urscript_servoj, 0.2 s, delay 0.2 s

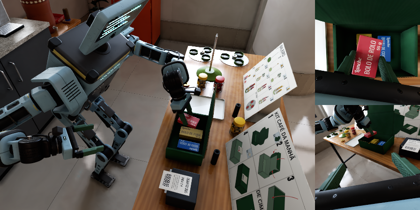R joints -37 59 80 133 -34 52 -60, 354 -352 207, 54 80 -27, 83 -56 3, 110. L joints 115 5 -69 82 -125 101 66, 606 -21 121, 41 0 -91, -2 -100 -1, 54. Torso joints 319. Base. Camera 791 -706 856, -33 65 -68, 89 45 1
servoj([-0.6396, 1.0229, 1.4026, 2.3201, -0.6021, 0.9031, -1.0542]) # right
rq_move(0) # right
servoj([2.0103, 0.0822, -1.2049, 1.4295, -2.1810, 1.7602, 1.1588]) # left
rq_move(130) # left
set_torso([0.319])
set_base([0.000, 0.000, 0.0000])

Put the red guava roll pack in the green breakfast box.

servoj([1.9731, 0.0476, -1.2393, 1.3433, -2.2467, 1.7517, 1.2853]) # left
rq_move(143) # left
